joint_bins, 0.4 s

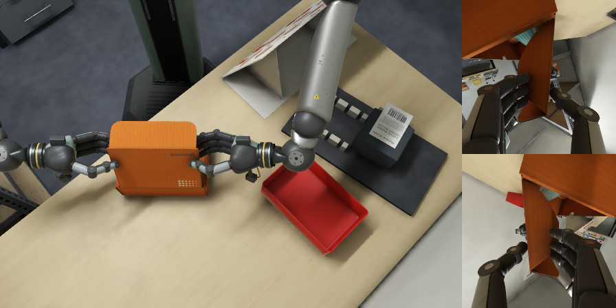R joints 75 31 -119 69 16 54 -43, 578 8 981, -13 96 -23, -89 -22 -40, 36, tips 0 -28 145, 23 26 147, 0 26 146, -23 26 147. L joints 72 54 -111 70 1 69 -58, 567 216 988, -3 -97 -23, 91 -12 41, 36, tips 0 27 145, 23 -25 146, 0 -26 147, -23 -26 147. Torso joints 820. Base. Camera 878 316 1838, -35 -3 -94, -6 100 -1

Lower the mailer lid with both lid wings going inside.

128 136 110 151 148 100 77 72 128 128 128 128 128 128 128 128 128 128 128 128 123 140 116 149 152 106 84 71 128 128 128 128 128 128 128 128 127 128 128 128 128 128 128 128
